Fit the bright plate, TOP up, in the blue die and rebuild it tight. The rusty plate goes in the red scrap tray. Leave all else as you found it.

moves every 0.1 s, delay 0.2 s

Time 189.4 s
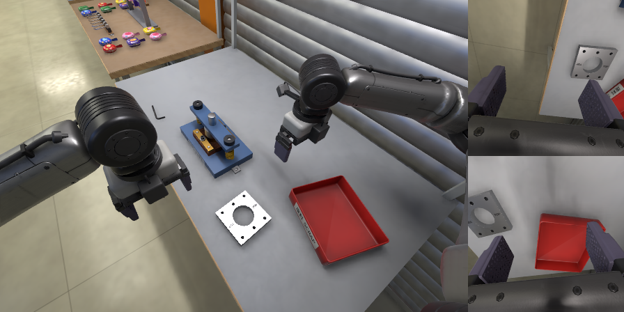C553 R544605333500600500582500557094e623570317 L470595294500600500582500557094e410562240 E466552

hold
R500499500 L500499500
R500495500e500495500 L500495500e500495500
R500490500e500490500 L500490500e500490500
R500485501e500484500 L500485500e500485500
R500481500e500482500 L500481500e500482500
R500477500e500479500 L500476500e500478500
R500473500e499477500 L500473500e501475500
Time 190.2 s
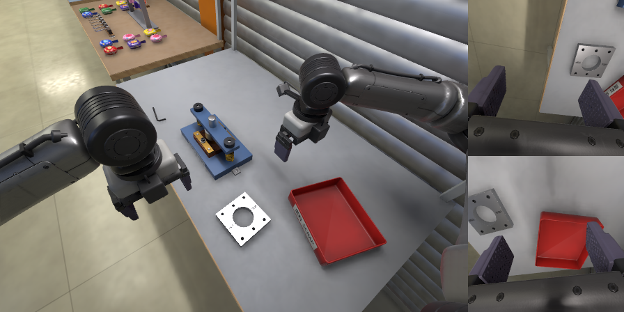C553 R544604333500600500582500557094e623570317 L470595294500600500582500557094e410561240 E466552

R500477500e499479500 L500477500e500478500
R500478500e500480500 L500479501e500479500
R500481500e500480500 L500481500e500480500
R500481500e500480500 L500481500e500481500
R500481500e500481500 L500481500e500481500
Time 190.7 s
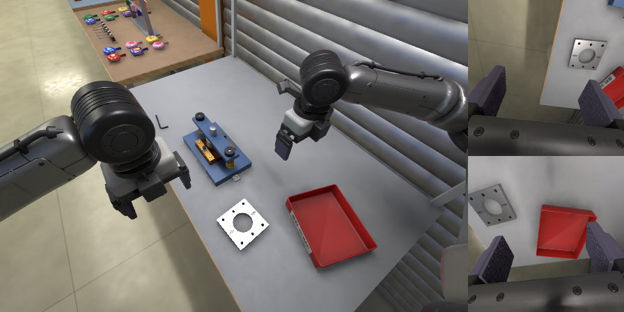C553 R544603333500600500582500557094e623570317 L470593294500600500582500557094e410561240 E466552

R500482500e500481500 L500482500e500481500
R500482500e500481500 L500482500e500481500
R500481500e500481500 L500482500e500482500
R500480500e500481500 L500480500e500481500
R500481500e500481500 L500480500e500481500
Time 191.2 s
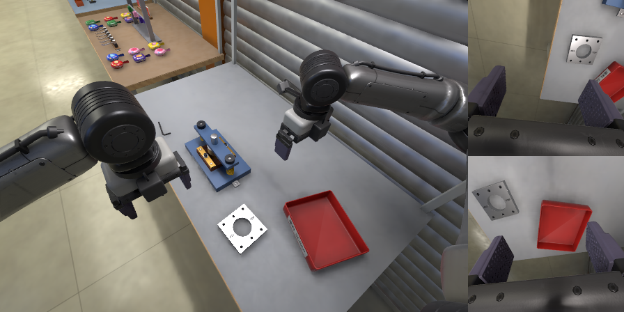C553 R544603333500600500582500557094e623569317 L470593294500600500582500557094e410560240 E466552

R500481500e500481500 L500480500e500480500
R500481500e500481500 L500481500e500481500
R500481500e500481500 L500481500e500481500
R500481500e500481500 L500481500e500481500
R500482500e500481500 L500482500e500481500
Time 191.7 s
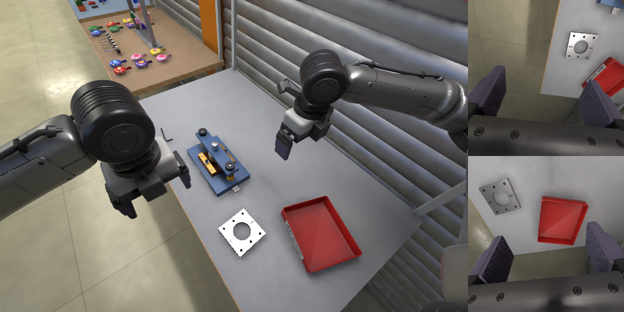C553 R544603333500600500582500557094e623569317 L470593294500600500582500557094e410560240 E466552

R500481500e500481500 L500481500e500481500
R500481500e500481500 L500482500e500481500
R500481500e500481500 L500481500e500481500
R500481500e500481500 L500481500e500482500
R500482500e500482500 L500482500e500482500
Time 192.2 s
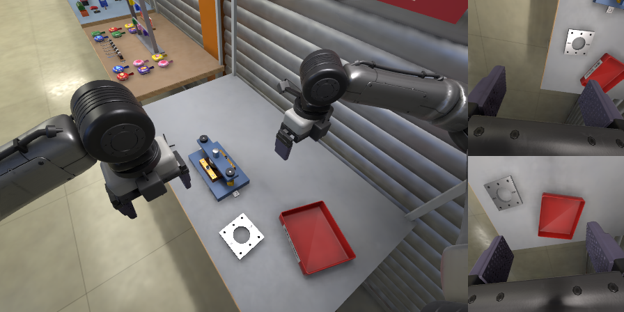C553 R544603333500600500582500557094e623569317 L470593294500600500582500557094e410560240 E466552

R500482500e500482500 L500483500e500482500
R500482500e500482500 L500482500e500482500
R500482500e500482500 L500482500e500482500
R500484500e500483500 L500484500e500483500
R500487500e501484500 L500487500e499485500
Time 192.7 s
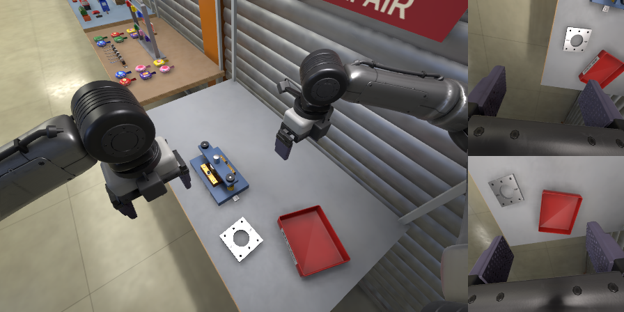C553 R544603333500600500582500557094e623569317 L470593294500600500582500557094e410560240 E466552

R500492500e501487500 L499492500e499489500
L500496500
hold
hold
hold
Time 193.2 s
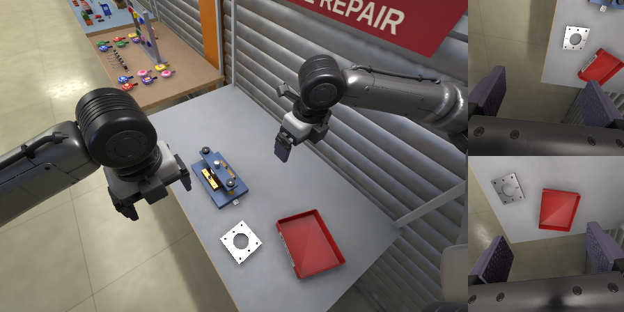C553 R544605333500600500582500557094e623570317 L470595294500600500582500557094e410562240 E466552

hold
B501500500
B507500500
B517500500
B529500500
L498499502 B540500500
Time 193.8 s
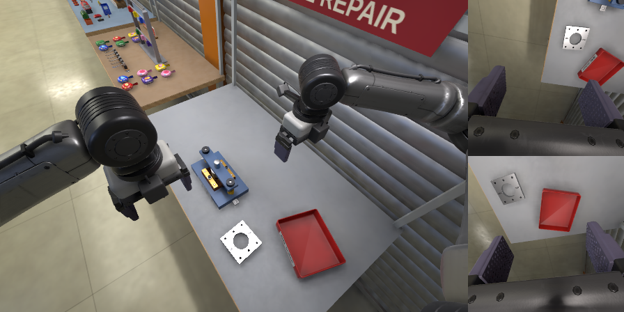C553 R544605333500600500582500557094e623570317 L470595294500600500582500557094e410561240 E466552

B550500500
B558500500
B563500500
B567500501
B569500501
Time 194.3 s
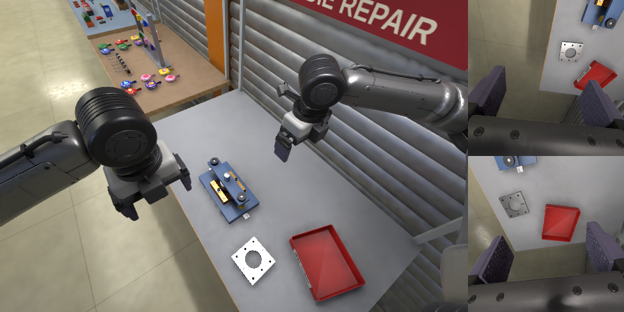C553 R544605333500600500582500557094e623570317 L470595294500600500582500557094e410561240 E466552

B568500500
B565500500
B560500500
B554500500
B546500500
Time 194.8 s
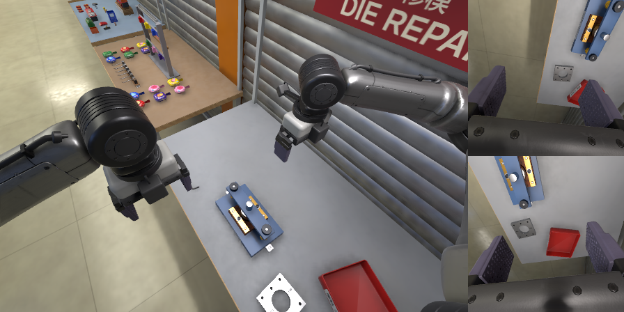C553 R544605333500600500582500557094e623570317 L470595294500600500582500557094e410562240 E466552

B535500500
B524500500
B512500500
B503500498
B499500491
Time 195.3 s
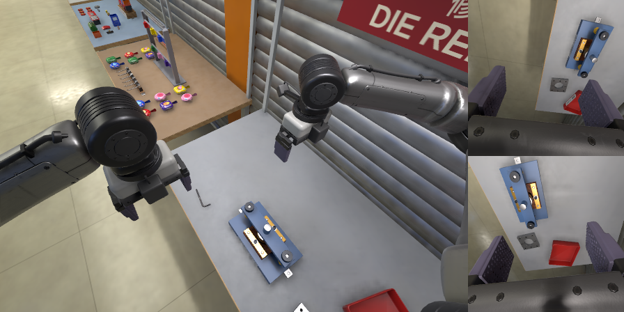C553 R544605334500600500582500557094e623570317 L470595294500600500582500557094e410562240 E466552

B499500480
B500500470
B501500460
B501500452
B501500443
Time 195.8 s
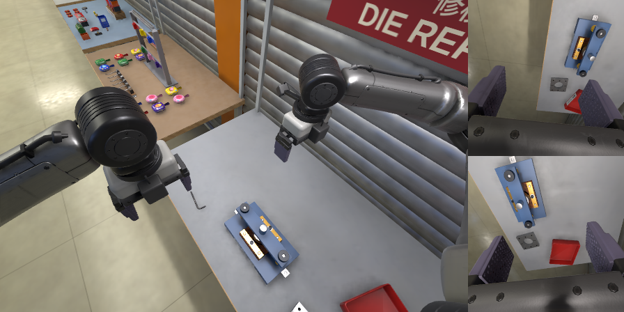C553 R544605333500600500582500557094e623570317 L470595294500600500582500557094e410562240 E466552

B500500436
B500500430
B500500425
B500500421
B500500418
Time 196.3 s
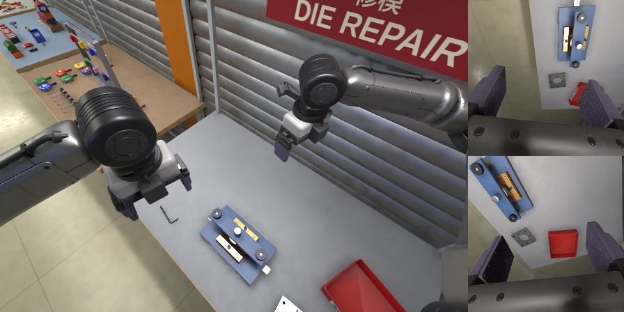C553 R544605333500600500582500557094e623570317 L470595294500600500582500557094e410562240 E466552

B500500417
B500500416
B500500417
B500500418
B500500422
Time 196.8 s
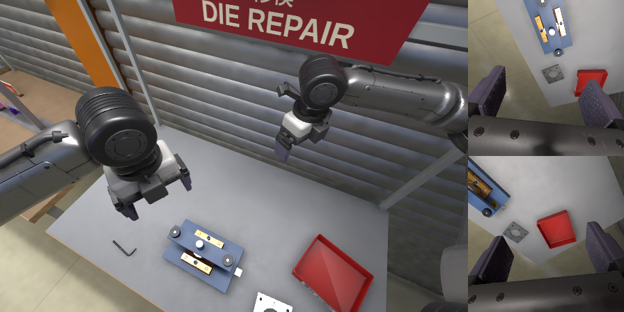C553 R544605333500600500582500557094e623570317 L470595294500600500582500557094e410562240 E466552

B500500427
B500500433
B500500439
B500500447
B500500456
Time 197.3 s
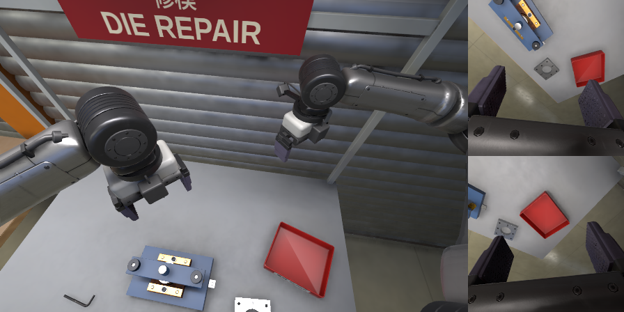C553 R544605333500600500582500557094e623570317 L470595294500600500582500557094e410561240 E466552

B500500465
B500500474
B500500484
hold
hold
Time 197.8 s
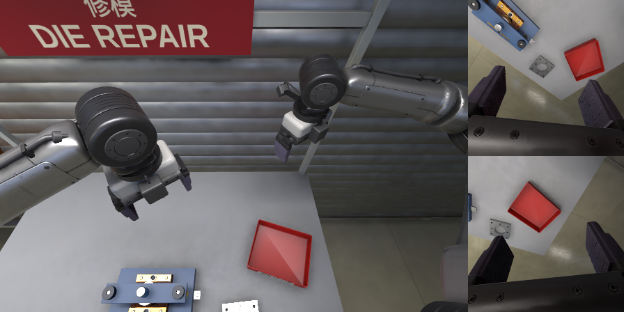C553 R544605333500600500582500557094e623570317 L470595294500600500582500557094e410561240 E466552

B500500500
E509502
E530506
E562512
E596519
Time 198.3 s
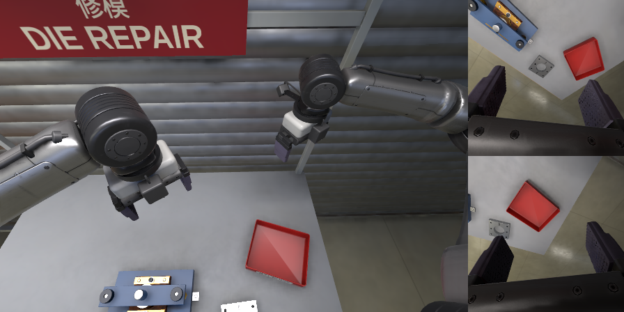C553 R544605333500600500583500556094e624570317 L470595294500600500583500556094e410561241 E466553

E625525
E644529
E651530
E645529
E628526
